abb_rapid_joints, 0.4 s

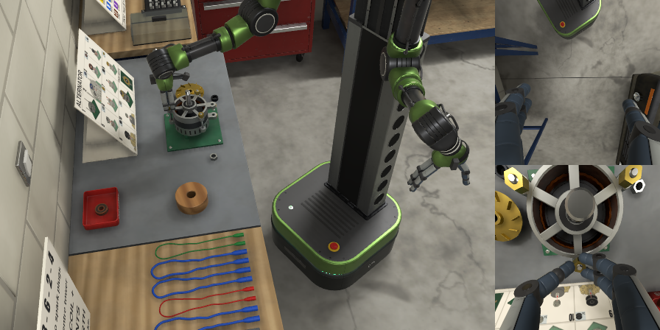R joints 13 17 69 -36 -95 -75, 525 -385 135, 2 4 -100, 47 88 5, 6, tips 0 -12 144, 12 11 146, -12 11 146. L joints 52 -14 124 -42 -106 -101, 198 481 256, 0 0 -100, -81 59 0, 126, tips 0 75 145, 12 -74 147, -12 -74 147. Torso joints 831. Base. Camera 1175 893 1439, -40 -52 -76, -77 63 -3
T_ROB_R: MoveAbsJ [13.3,17.0,68.7,-36.0,-95.3,-75.5], vmax, fine, tool0;
T_ROB_R: g_MoveTo 5.9;
T_ROB_R: Set_thumb [0.0,-12.1,144.4];
T_ROB_R: Set_index [11.5,10.7,146.3];
T_ROB_R: Set_middle [-11.5,11.1,146.2];
T_ROB_L: MoveAbsJ [51.6,-14.4,123.9,-41.8,-106.3,-101.1], vmax, fine, tool0;
T_ROB_L: g_MoveTo 126.1;
T_ROB_L: Set_thumb [0.0,75.2,145.4];
T_ROB_L: Set_index [11.5,-74.1,146.5];
T_ROB_L: Set_middle [-11.5,-74.1,146.5];
Set_torso [831.3];
Set_base [0.0,0.0,0.0];

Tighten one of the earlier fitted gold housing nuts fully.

T_ROB_R: MoveAbsJ [14.4,20.6,63.6,-30.6,-105.7,-56.8], vmax, fine, tool0;
T_ROB_R: g_MoveTo 4.5;
T_ROB_R: Set_thumb [0.0,-13.3,144.4];
T_ROB_R: Set_index [11.5,11.6,146.2];
T_ROB_R: Set_middle [-11.5,12.1,146.1];
Set_base [0.2,-0.1,0.0];
